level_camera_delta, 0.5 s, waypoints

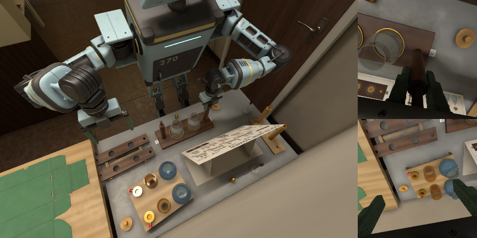R -220 500 246, 7 98 -16, 90 1 43, 110. L 159 723 512, 1 100 -1, 90 0 44, 25. Base. Camera 1604, 0 86 52, 100 0 0

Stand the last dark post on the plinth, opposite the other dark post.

R500500500501500499500 L500519500501500501475 B500500500
